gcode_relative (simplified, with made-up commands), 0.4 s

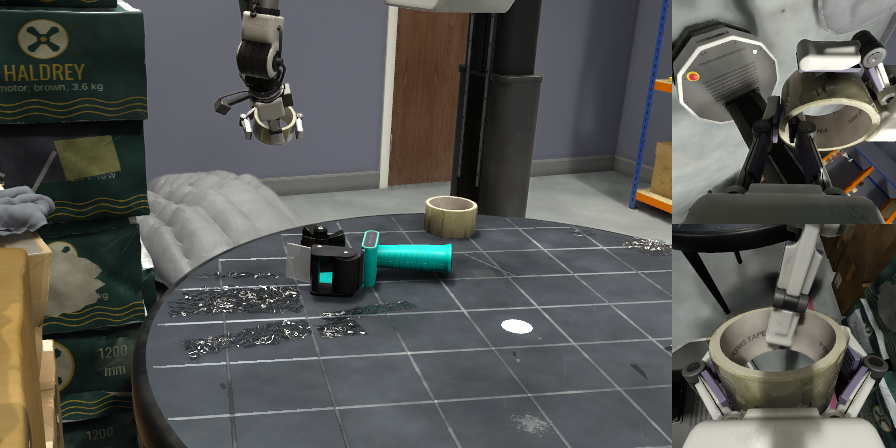R 435 13 802, 9 83 -54, 99 -11 0, 96. L 434 25 806, -32 -51 -80, -9 -82 56, 8. Camera 895 1526 1149, -35 -88 -32, -93 36 3

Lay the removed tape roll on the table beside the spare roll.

T1 G91 G1 X-1.1 Y-7.3 Z4.3
T2 G91 G1 X3.1 Y22.6 Z5.0 A0.0 B0.0 C0.0 S0.0
